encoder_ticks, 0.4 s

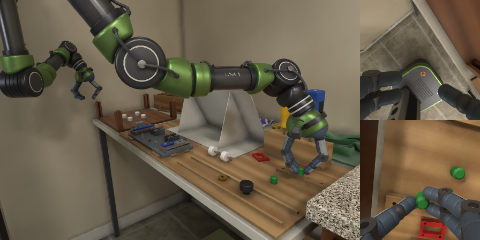R joints 21 27 60 -34 -64 -120, 612 -481 63, 0 0 -100, -31 95 0, 9, tips 0 -13 145, 12 12 147, -12 14 147. L joints 52 -8 121 43 -110 103, 327 422 159, 0 0 -100, 75 -66 0, 40, tips 0 29 129, 12 -28 131, -12 -28 131. Torso joints 739. Base. Camera 44 -775 366, 54 80 -28, 82 -57 -5
2285,2354,2732,1663,1325,683,9,0,-13,145,12,12,147,-12,14,147,2643,1954,3426,2536,801,3217,40,0,29,129,12,-28,131,-12,-28,131,739,0,0,2048

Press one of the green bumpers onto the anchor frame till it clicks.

2169,2222,2980,1712,1256,563,0,0,-6,143,12,6,145,-12,7,145,2643,1954,3426,2536,801,3217,40,0,29,129,12,-28,131,-12,-27,131,739,0,0,2048
